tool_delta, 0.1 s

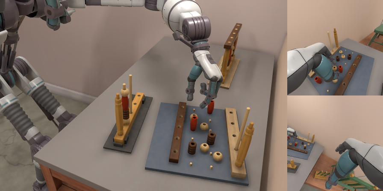R -194 116 421, 0 100 0, 89 0 -46, 119, tips 21 -14 152, 30 130 154, 6 130 155. L 184 506 702, -28 93 -25, -67 -1 74, 19, tips 21 -31 153, 23 -85 155, 9 -55 93. Base. Camera 627, 0 57 82, 100 0 0

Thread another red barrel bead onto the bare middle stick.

R500499500t500500500 L496496518501500501500t500500500i499500500m500500500
